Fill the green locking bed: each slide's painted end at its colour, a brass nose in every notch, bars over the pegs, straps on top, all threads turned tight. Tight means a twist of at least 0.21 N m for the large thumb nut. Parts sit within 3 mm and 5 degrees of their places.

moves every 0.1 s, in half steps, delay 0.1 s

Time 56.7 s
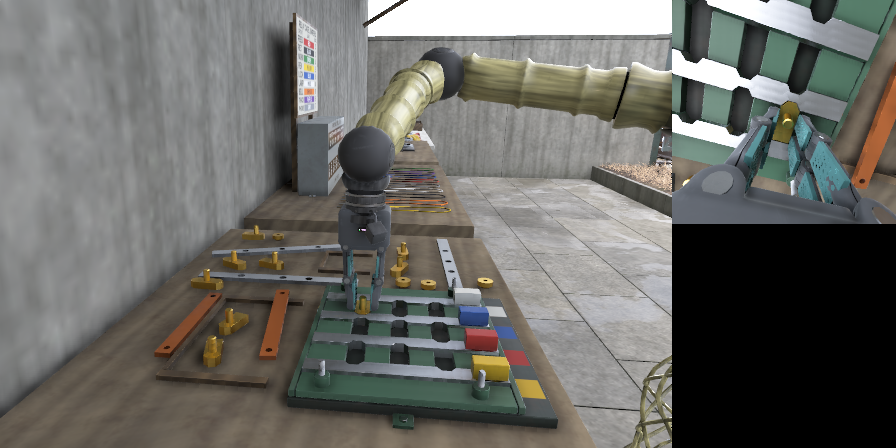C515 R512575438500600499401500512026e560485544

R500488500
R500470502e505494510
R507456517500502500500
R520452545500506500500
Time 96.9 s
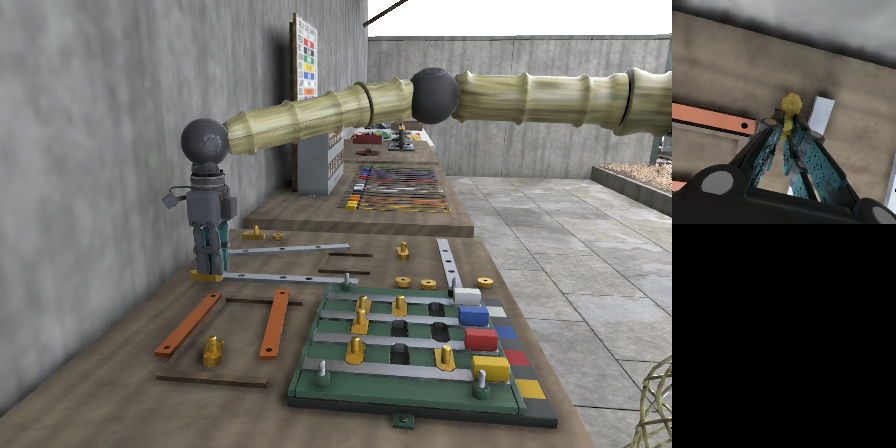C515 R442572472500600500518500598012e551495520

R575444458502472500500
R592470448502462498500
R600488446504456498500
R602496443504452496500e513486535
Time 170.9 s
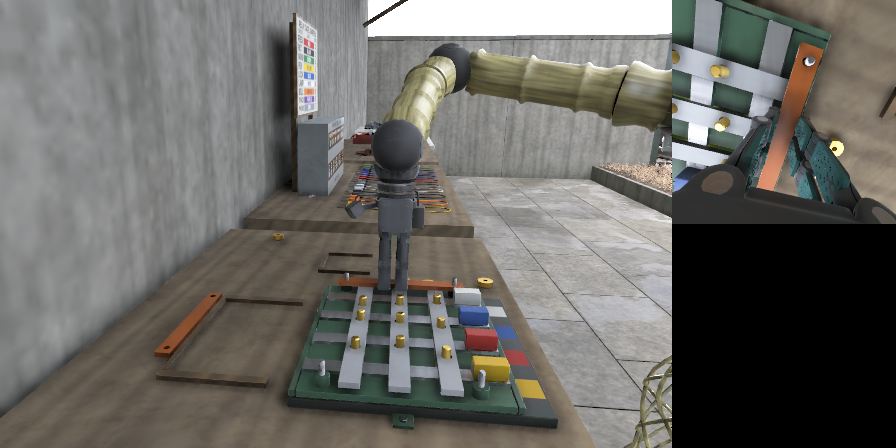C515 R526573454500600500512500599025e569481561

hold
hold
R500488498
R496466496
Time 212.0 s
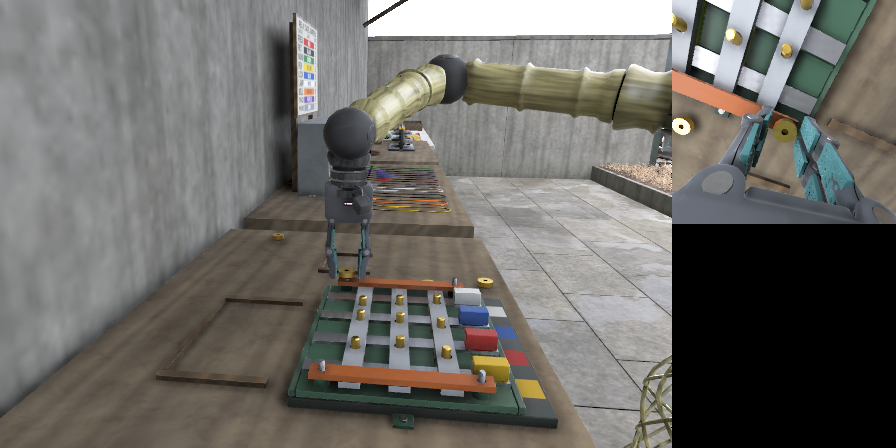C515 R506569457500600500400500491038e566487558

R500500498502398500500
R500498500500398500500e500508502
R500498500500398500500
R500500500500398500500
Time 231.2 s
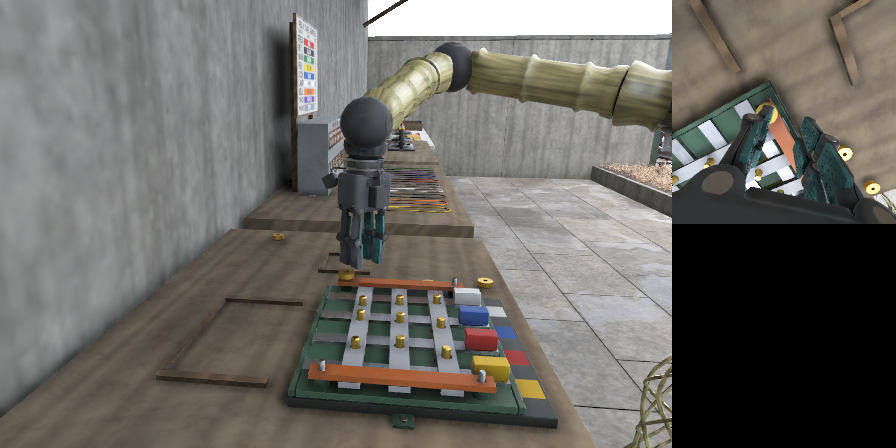C515 R514564460499600500573501568038e570480562

R554500520500422498500
R552500518500422498500
R552498520500422500500
R552500520500422500500e525508536
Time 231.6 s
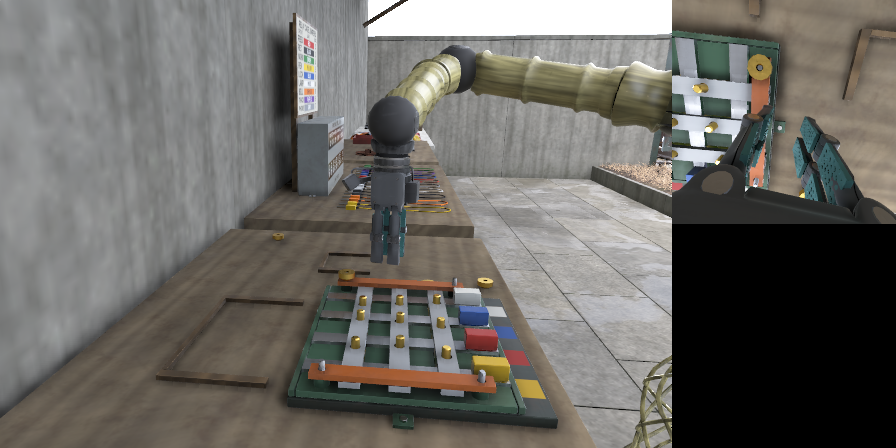C515 R528564465499600500516500599038e576481572

R552502520502422498500e523514534
R554506520502424498500
R556512519500426498500
R560522521500428500500
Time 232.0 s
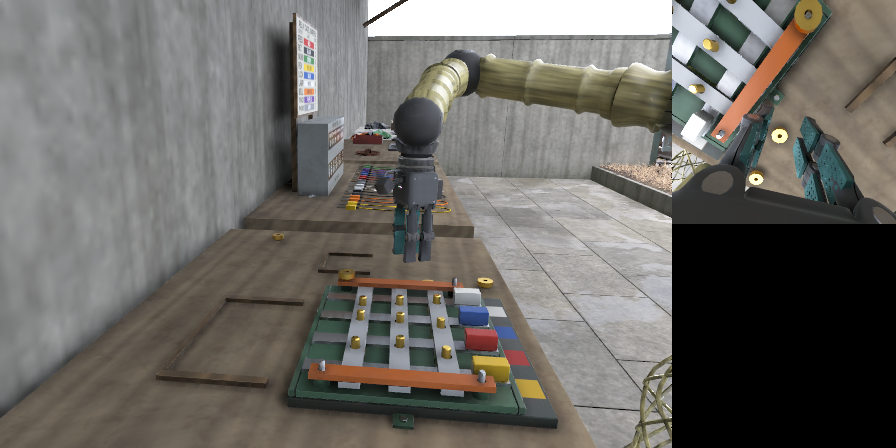C515 R538565469500600500466500594038e580483578

R548534518500446500500
R525542510500476498500
R508536501
R502518498
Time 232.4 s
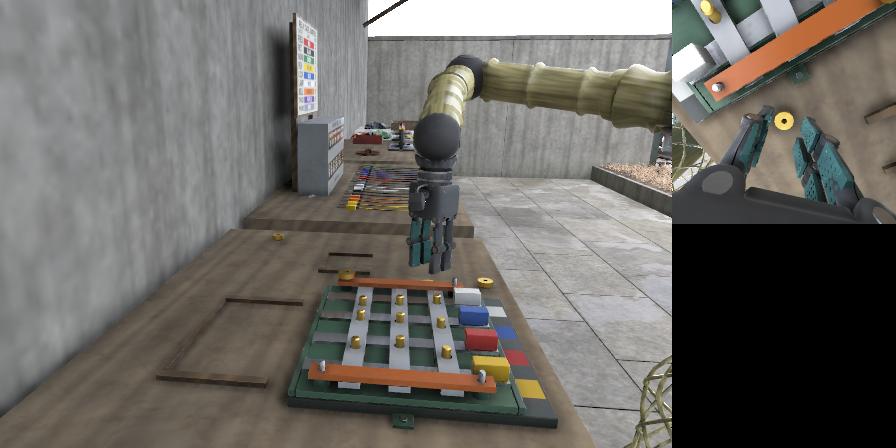C515 R546573472500600500438500579038e584486583

hold
hold
hold
R500510500502500500504
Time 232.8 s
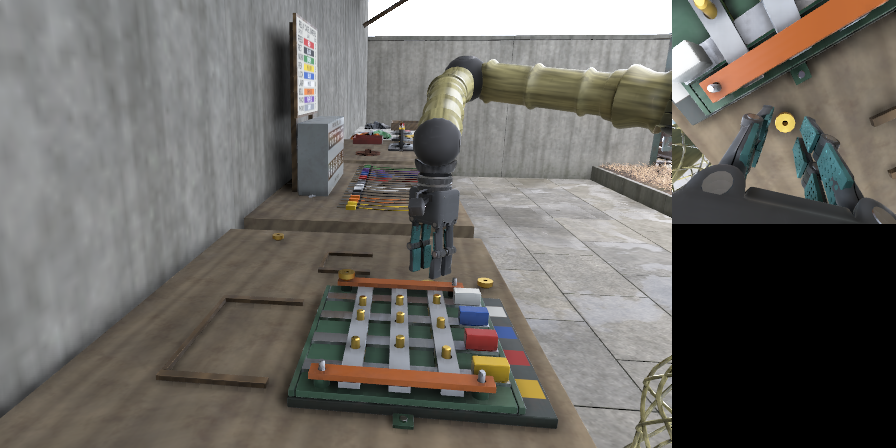C515 R546574472500600500439500579038e584486582

R500520500
R500524500e498516502
R500522500
R500520500
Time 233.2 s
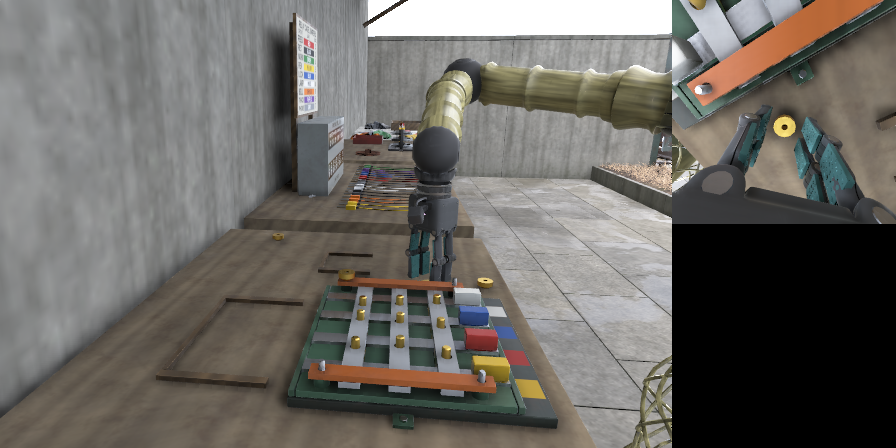C515 R546578472500600500439500579042e583488582

R500516500
R500510498
R500504498
R500502500
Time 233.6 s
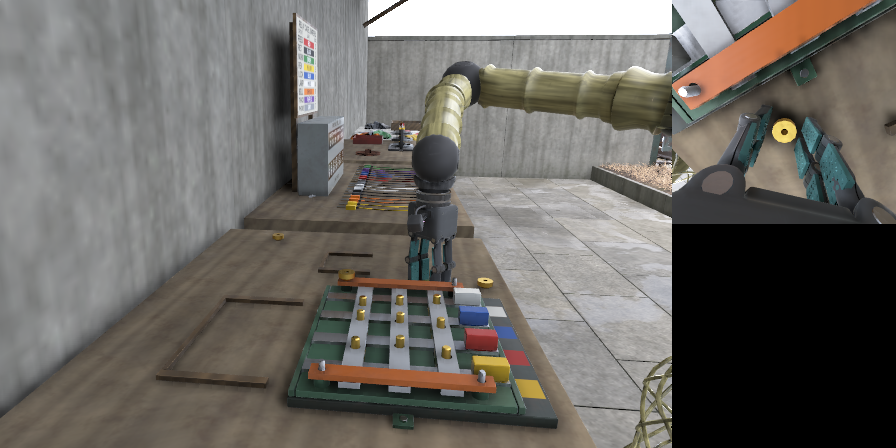C515 R546581472500600501439500579042e583490581

hold
hold
hold
R500498498500500502460
R500498498500500502460
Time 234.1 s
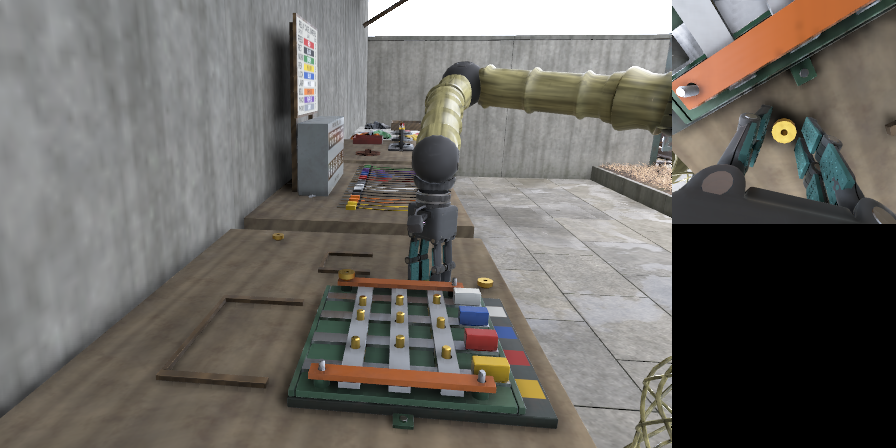C515 R546581472500600500439500579042e583490581

R502500500500500500460
R502500500500500500472
hold
hold
R500488500
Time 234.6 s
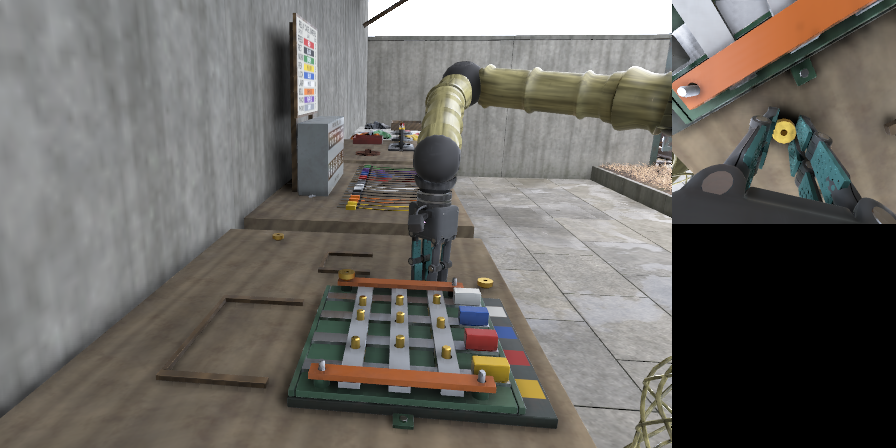C515 R546581472499600500439499579025e583490581

R500466498
R495440486500494500500
R485418469500482500500e488466481
R471422446502464500500e468468456
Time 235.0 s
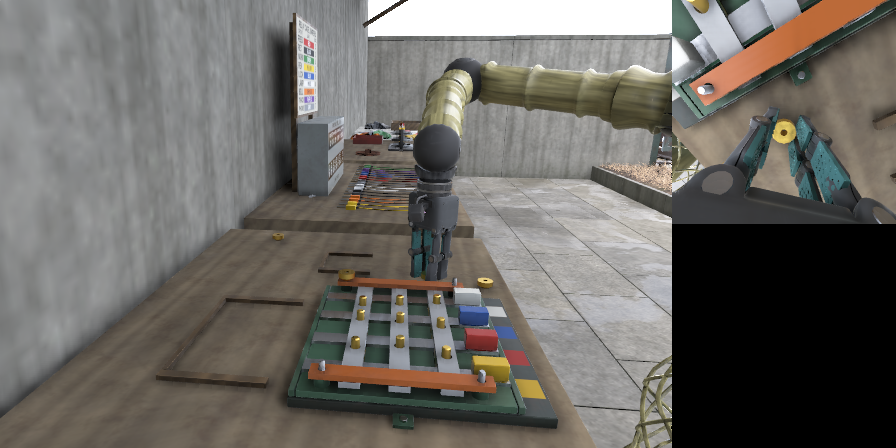C515 R546574472499600500437499578025e583486581

R460450423502442500500
R453476412500426500500
R453490412500422500500
R457498419500424502500e452504424
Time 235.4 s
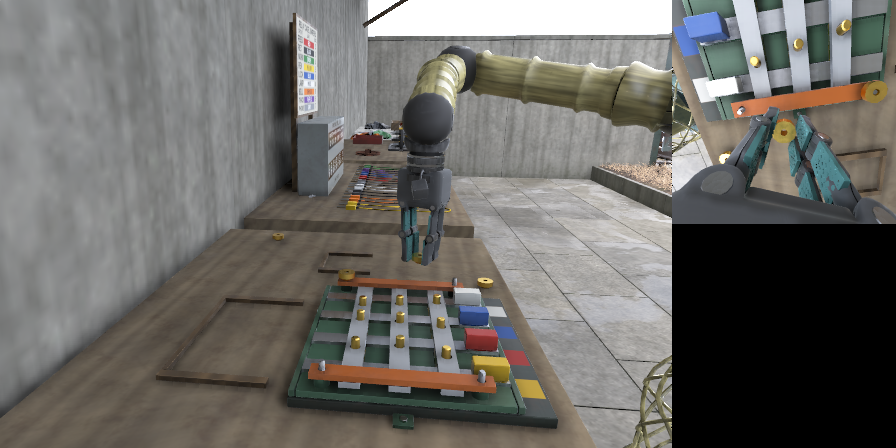C515 R537562457500600501412499547025e574481568

R462500425500424502500e458510431
R462502429498422500500
R462500431500422500500
R464500431500424502500
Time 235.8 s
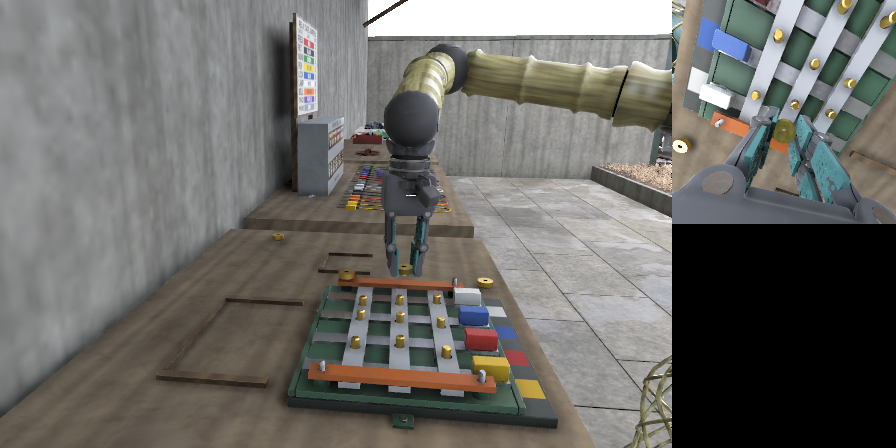C515 R528562440500600501400500490025e564482552

R464500431500424502500
R464500433500422502500e475514438
R464500433500422502500e477516438
R464500433500422500500e479514436
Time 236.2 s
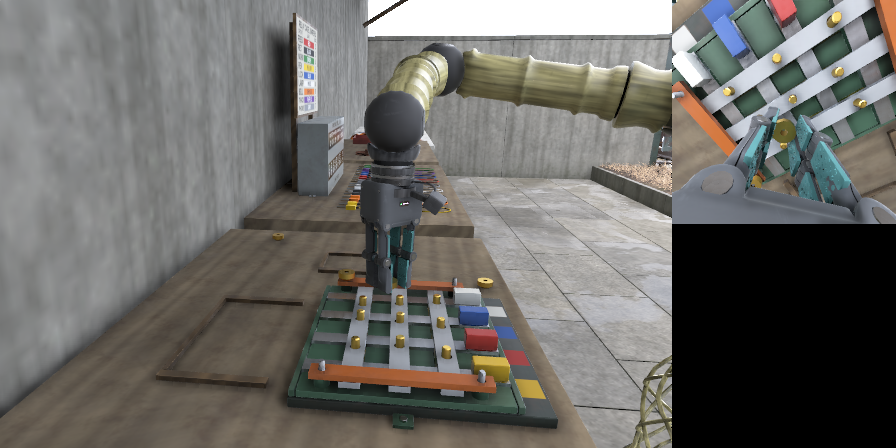C515 R520562425499600501422500437025e557483537

R462500431500422500500e480512433
R462500429500424502500e482512429
R462500427500424502500e484512425
R460500423500422502500e485514419
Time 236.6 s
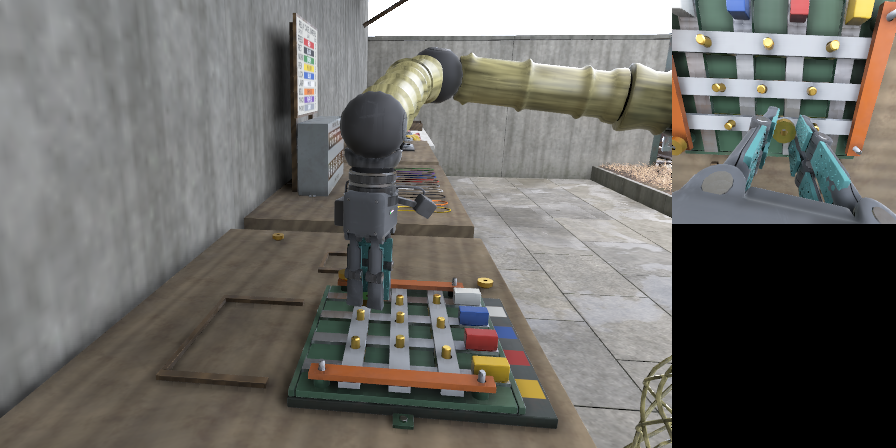C515 R512562410499600501470500405025e552486521

R457500417500422502500e487516411
R457500415500428502500e490516408
R457500419500436502500
R465508435500450502500
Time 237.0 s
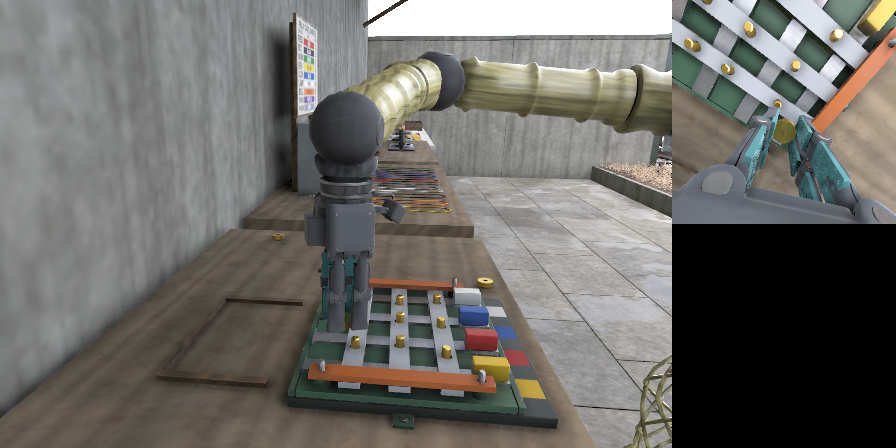C515 R502562393499600501527501404025e549490502

R477518460500472502500
R488518481500488502500
hold
R500500500
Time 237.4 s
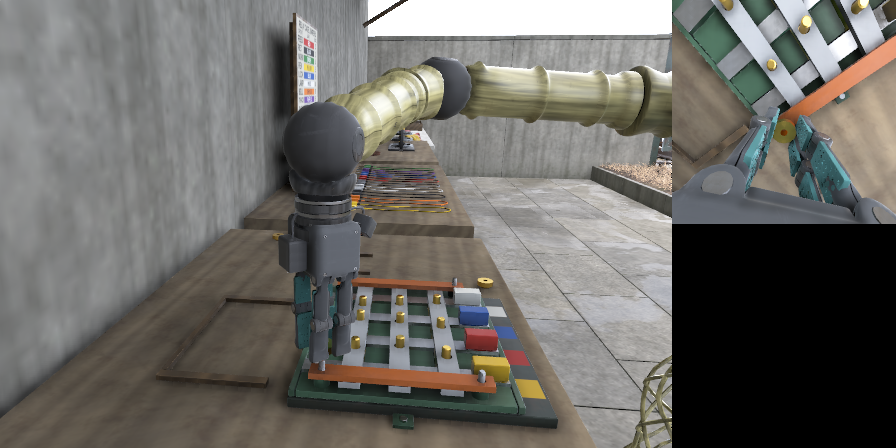C515 R496565383499600501550501413025e549493489

R502500500
hold
hold
R500502502500500498500
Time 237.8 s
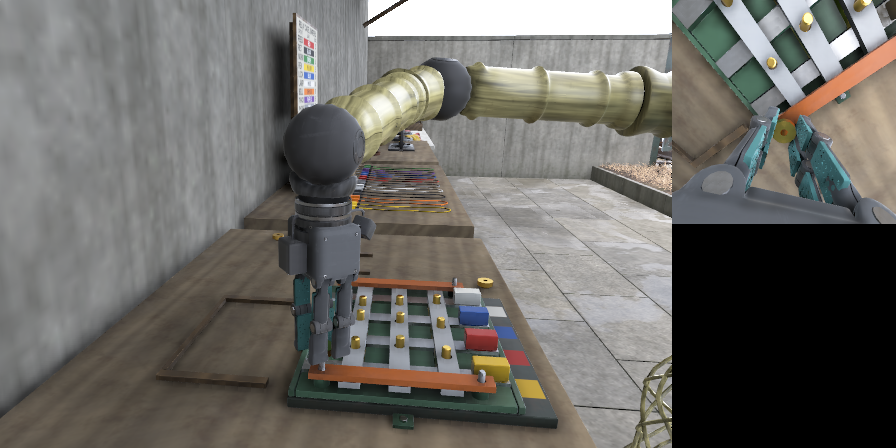C515 R496565383499600501550501413025e549493489

R500506502498500498500
R500510500498500498500
R500512500
R500512500
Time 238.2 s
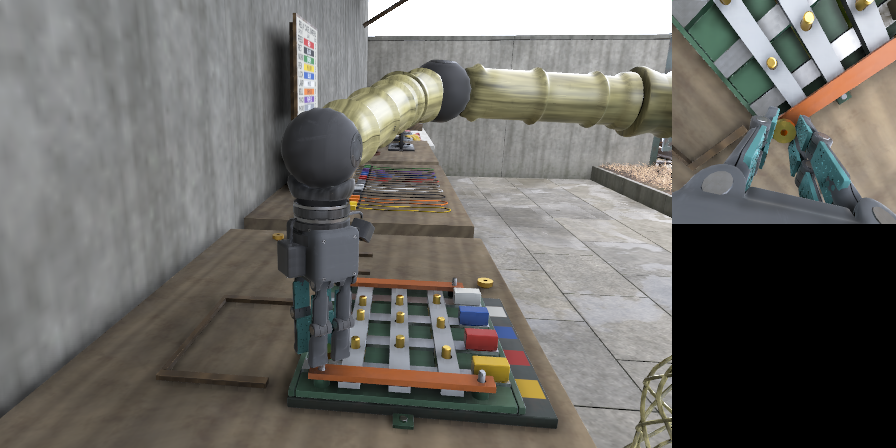C515 R496567383500600500550500413025e549494490

R500512500
hold
hold
R500502500500542500500
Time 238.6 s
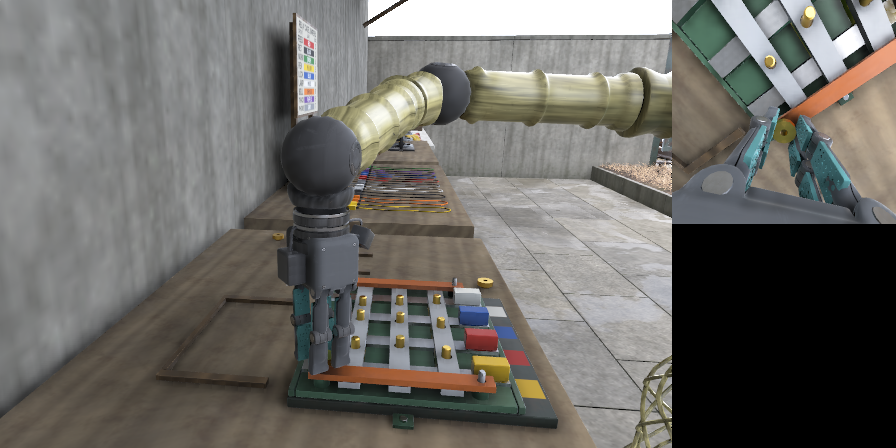C515 R496569383500600500550500413025e549495490

R500502500502584500500
R500502500502600500500
R500502502500602500500
R500502502500602500500
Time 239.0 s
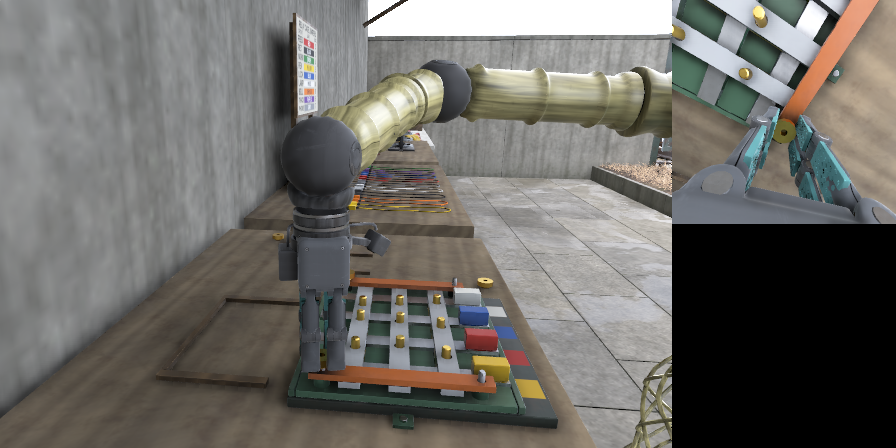C515 R496569383500600500503500400025e549494489

R500502502500602498500
R500502502500602498500e500498500
R500502502502600500500
R500502500502600500500e503470490
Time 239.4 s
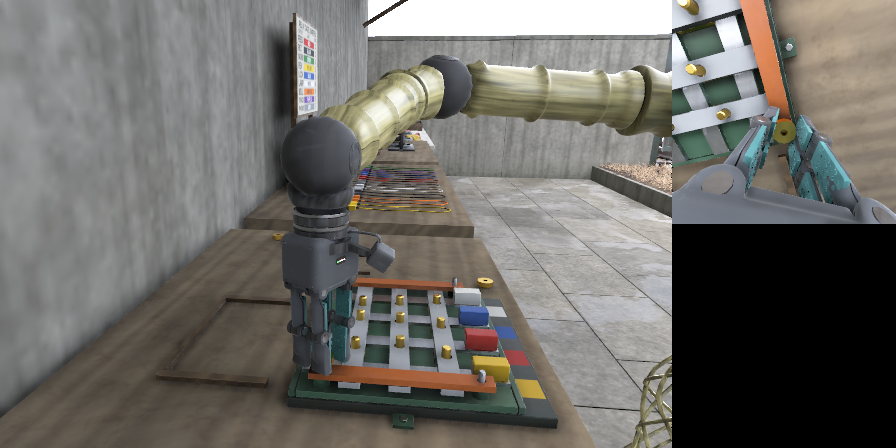C515 R496569383500600500432500427025e549492489

R500502500500602498500e510422477
R500502500500602498500e512422475
R500502500502602500500
R500502500502604500500
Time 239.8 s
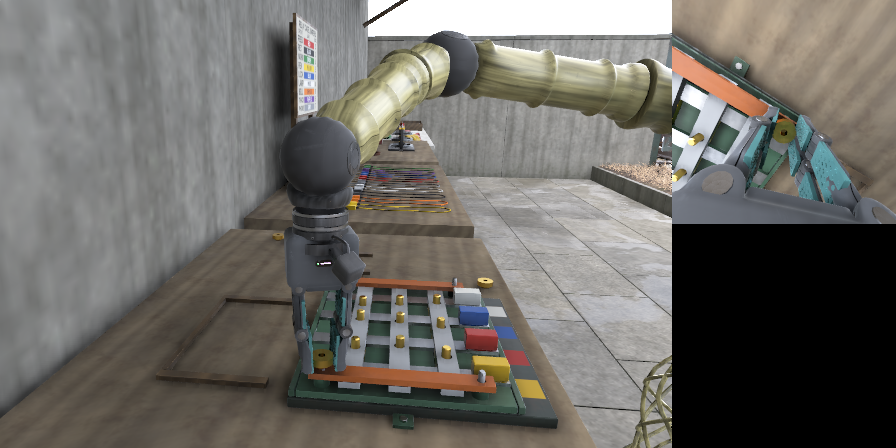C515 R496569383501600499400500494025e551481486

R500502502502606500500
R500502500502606498500
R500502500500606498500
R500500500500606500500
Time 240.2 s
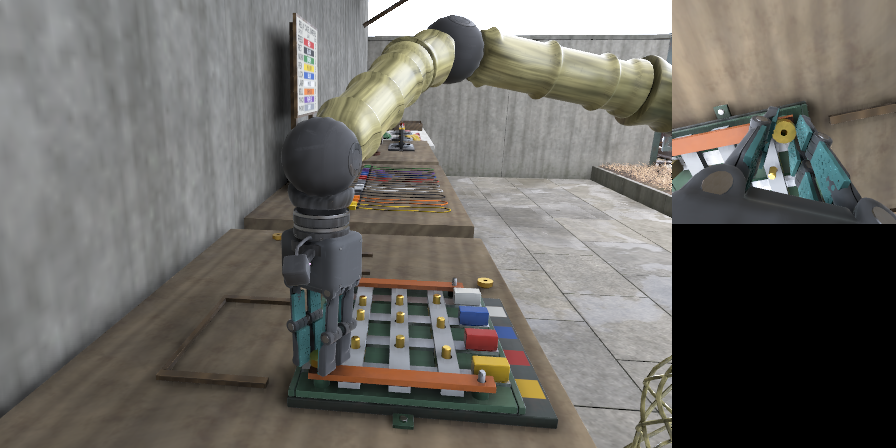C515 R496569383500600500426500567025e552476483

R500500500500606500500e509468483
R500500500500606500500
R500500500500606500500
R500500500500606498500
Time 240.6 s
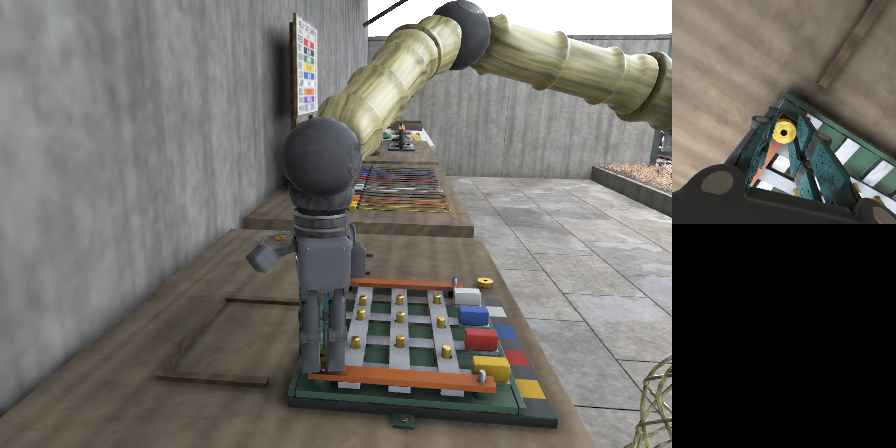C515 R496569383500600499506501600025e554468479

R500500500500606498500
R500500500500604500500
R500500500502604500500
R500500500502606500500
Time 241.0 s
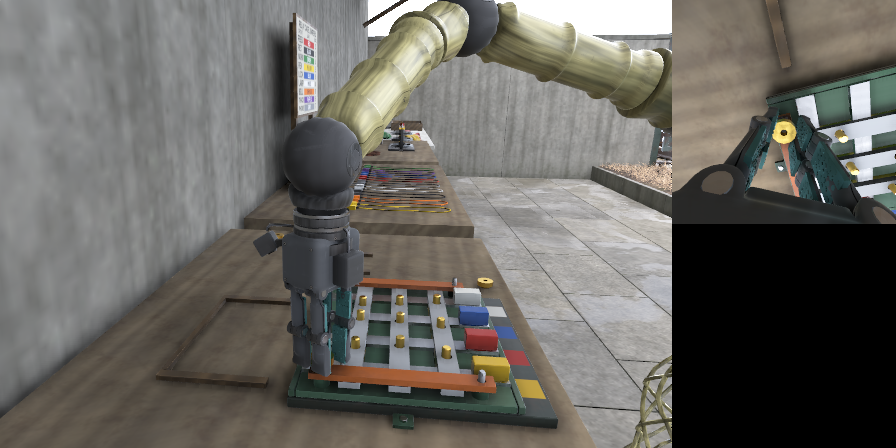C515 R496569383500600499569501573025e555464476

R500500500500610500500
R500500500500598500500
R500500500502556500500e510482479
hold
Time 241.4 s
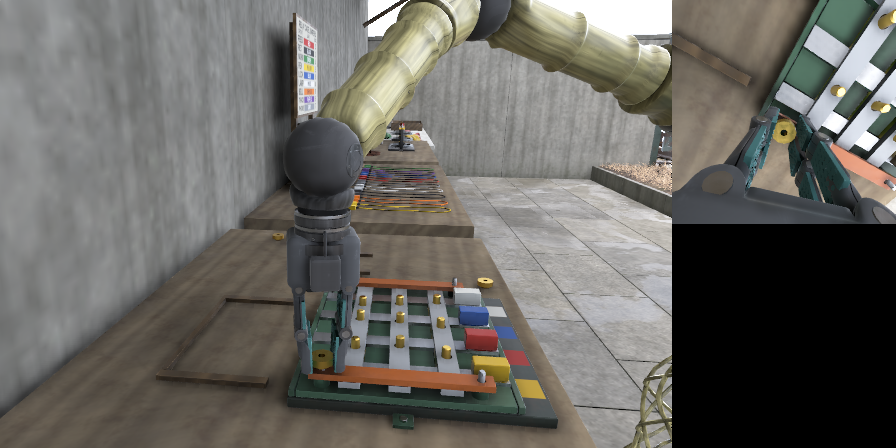C515 R496569383499600500600501498025e559457470

hold
R500500500500488500513
R500500500500472500500
R500500500500440500500
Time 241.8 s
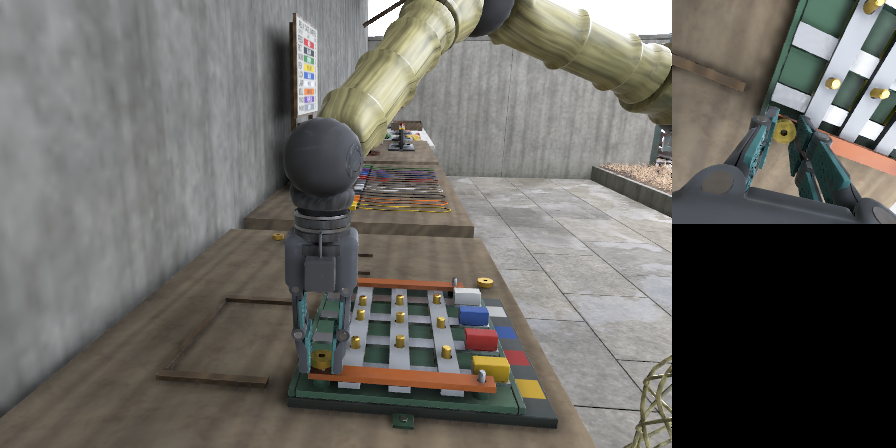C515 R496569383499600500600501499026e559457470

R500500500500410500500
R500500500500396500500
R500498500500394500500
R500498500500392500500
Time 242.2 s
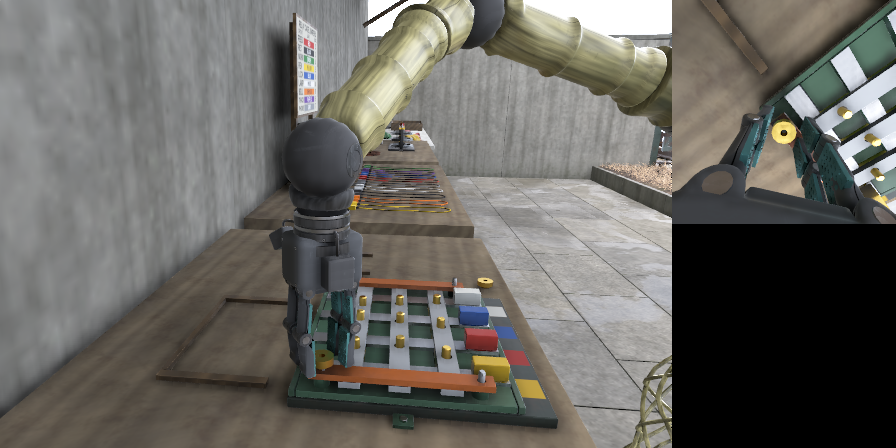C515 R496569383500600500583500555038e556463475

R500498500500392500500
R500500500500394500500e493522515
R500500500500394502500
R502498498500394502500
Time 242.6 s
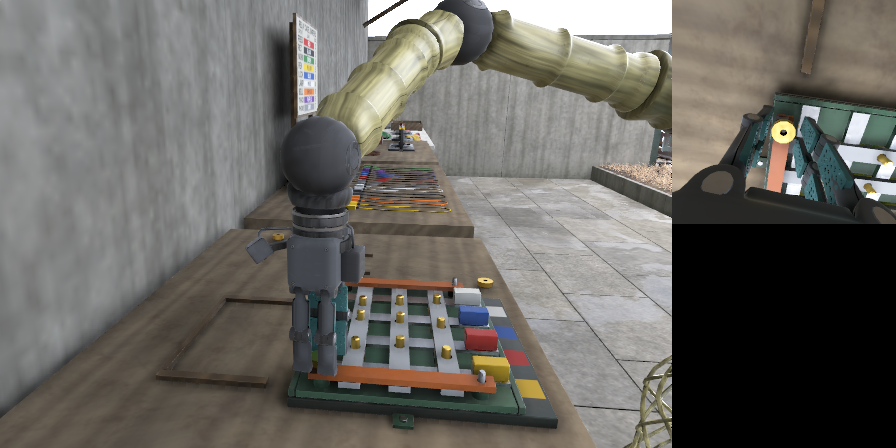C515 R496569383500600500517500598038e554469479

R502500500500396500500
R500500502500398500500e490536519
R500500500500398500500
R500500500500398500500
